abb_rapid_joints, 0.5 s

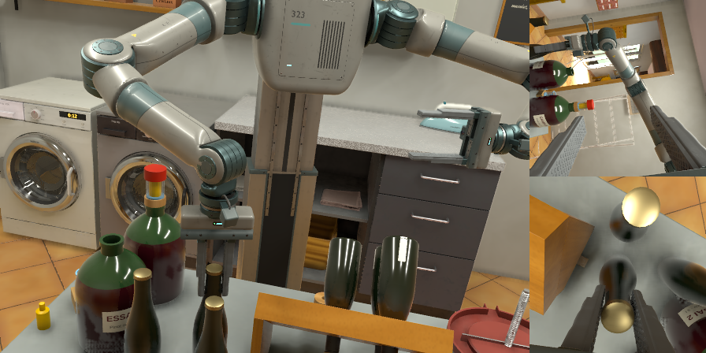R joints 70 41 -93 86 -104 73 48, 640 -278 200, 0 0 -100, 0 -100 0, 34. L joints 62 68 -88 112 -1 47 -25, 484 162 477, 0 -100 0, 0 0 100, 85. Torso joints 925. Base. Camera 1408 -347 744, -91 18 -37, 15 98 9
T_ROB_R: MoveAbsJ [70.4,40.8,-92.7,86.0,-104.3,73.4,47.7], vmax, fine, tool0;
T_ROB_R: g_MoveTo 33.7;
T_ROB_L: MoveAbsJ [62.4,68.4,-88.0,111.6,-1.2,46.8,-25.1], vmax, fine, tool0;
T_ROB_L: g_MoveTo 84.7;
Set_torso [924.9];
Set_base [0.0,0.0,0.0];

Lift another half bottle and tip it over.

T_ROB_R: MoveAbsJ [74.3,42.8,-91.2,90.6,-102.0,78.1,49.3], vmax, fine, tool0;
T_ROB_R: g_MoveTo 23.6;
T_ROB_L: MoveAbsJ [62.3,68.7,-87.9,112.0,-1.2,46.7,-25.3], vmax, fine, tool0;
Set_base [0.1,0.1,0.0];
